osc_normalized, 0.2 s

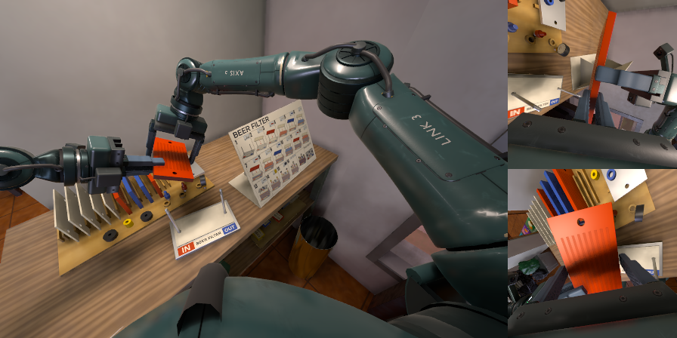R 512 121 226, -11 48 -87, 18 -85 -50, 95. L 463 144 237, 43 -76 -48, 10 -49 87, 11. Base. Camera 111 -18 504, 73 -16 -67, -21 -98 0

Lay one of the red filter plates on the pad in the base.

[0.000, 0.000, 0.000, 0.000, 0.000, 0.000, -0.45, 0.000, 0.000, 0.000, 0.000, 0.000, 0.000, 0.88, 0.000, 0.000, 0.000]
